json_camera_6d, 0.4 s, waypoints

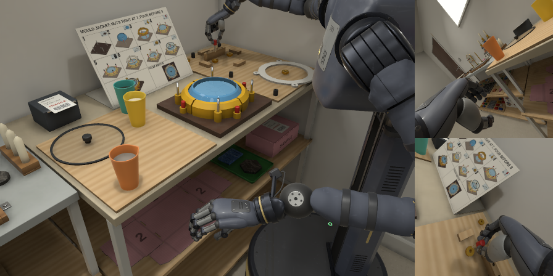R 35 -437 1487, 1 82 57, -100 -4 8, 8, tips 14 35 125, 24 57 126, 6 57 125, -10 43 56, -22 42 51. L 0 217 775, -50 71 50, 87 42 26, 44, tips 15 -18 124, 21 -76 125, 4 -77 125, -12 -77 121, -27 -78 109. Base. Camera 1396, -1 -83 -56
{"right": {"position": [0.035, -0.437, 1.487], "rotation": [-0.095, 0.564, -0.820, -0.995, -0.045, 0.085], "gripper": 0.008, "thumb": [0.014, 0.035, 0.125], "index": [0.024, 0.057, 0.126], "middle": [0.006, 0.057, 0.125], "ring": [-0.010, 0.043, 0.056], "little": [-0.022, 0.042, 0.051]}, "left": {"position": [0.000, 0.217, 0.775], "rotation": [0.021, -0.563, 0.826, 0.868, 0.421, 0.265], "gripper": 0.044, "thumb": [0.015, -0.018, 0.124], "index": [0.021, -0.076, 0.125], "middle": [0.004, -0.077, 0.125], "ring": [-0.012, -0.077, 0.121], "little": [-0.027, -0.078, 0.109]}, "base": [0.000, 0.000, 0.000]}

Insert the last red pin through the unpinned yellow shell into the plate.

{"right": {"position": [0.015, -0.397, 1.428], "rotation": [0.207, 0.551, -0.808, -0.978, 0.127, -0.164], "gripper": 0.000, "thumb": [0.016, 0.048, 0.120], "index": [0.022, 0.049, 0.123], "middle": [0.006, 0.052, 0.123], "ring": [-0.010, 0.043, 0.056], "little": [-0.021, 0.042, 0.051]}, "left": {"position": [0.000, 0.217, 0.775], "rotation": [0.021, -0.563, 0.826, 0.868, 0.421, 0.265], "gripper": 0.044, "thumb": [0.015, -0.018, 0.124], "index": [0.021, -0.076, 0.125], "middle": [0.004, -0.077, 0.125], "ring": [-0.012, -0.077, 0.121], "little": [-0.027, -0.079, 0.109]}, "base": [0.000, 0.000, 0.001]}
